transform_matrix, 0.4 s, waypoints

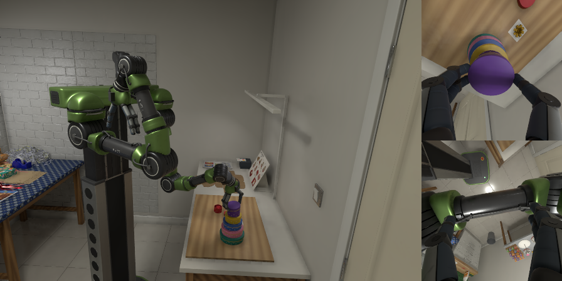R 272 -206 1519, 0 0 -100, 100 0 0, 126, tips 0 -75 146, 12 74 147, -12 74 147. L 520 323 1027, 6 13 -99, 41 90 15, 71, tips 0 44 145, 12 -44 147, -12 -44 147. Base. Camera 1042 -834 1742, -49 83 -27, 85 52 4
right matrix: 0.000 1.000 -0.002 0.272 1.000 0.000 0.000 -0.206 0.000 -0.002 -1.000 1.519; gripper: 0.126; thumb: 0.000 -0.075 0.146; index: 0.012 0.074 0.147; middle: -0.012 0.074 0.147
left matrix: -0.909 0.411 0.065 0.520 0.416 0.899 0.134 0.323 -0.003 0.149 -0.989 1.027; gripper: 0.071; thumb: 0.000 0.044 0.145; index: 0.012 -0.044 0.147; middle: -0.012 -0.044 0.147
base: 0.000 0.000 0.000

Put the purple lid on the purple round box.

right matrix: 0.000 1.000 -0.001 0.272 1.000 0.000 0.000 -0.206 0.000 -0.001 -1.000 1.519
left matrix: -0.909 0.411 0.065 0.522 0.416 0.899 0.134 0.328 -0.004 0.149 -0.989 1.022; gripper: 0.056; thumb: 0.000 0.035 0.145; index: 0.012 -0.035 0.147; middle: -0.012 -0.036 0.147
